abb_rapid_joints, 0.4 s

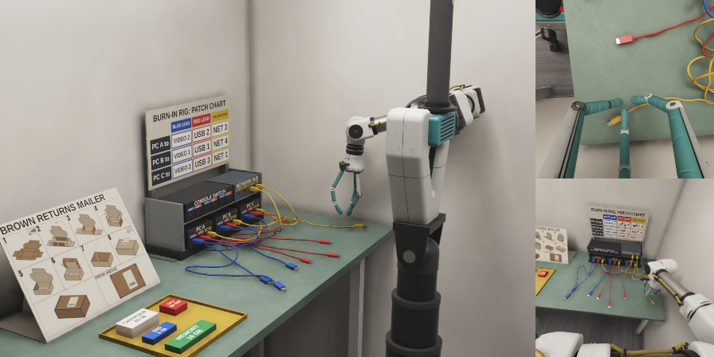R joints 65 89 -81 109 87 -68 51, 433 -534 75, 7 10 -99, 85 -52 1, 16, tips 0 -10 200, 17 10 200, -12 7 200. Torso joints 417. Base. Camera -510 1583 781, 50 -83 -25, -86 -51 0
MoveAbsJ [64.5,89.1,-81.0,109.4,87.5,-68.4,51.5], vmax, fine, tool0;
g_MoveTo 16.1;
Set_thumb [0.0,-10.4,199.7];
Set_index [17.1,9.8,199.6];
Set_middle [-11.6,6.5,199.8];
Set_torso [416.8];
Set_base [0.0,0.0,0.0];

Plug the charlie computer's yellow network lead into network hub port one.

MoveAbsJ [62.2,91.4,-81.5,114.1,79.5,-66.6,83.1], vmax, fine, tool0;
Set_thumb [0.0,-10.6,199.8];
Set_index [16.9,9.5,199.6];
Set_middle [-11.3,6.2,199.7];
Set_base [0.0,-0.1,0.0];
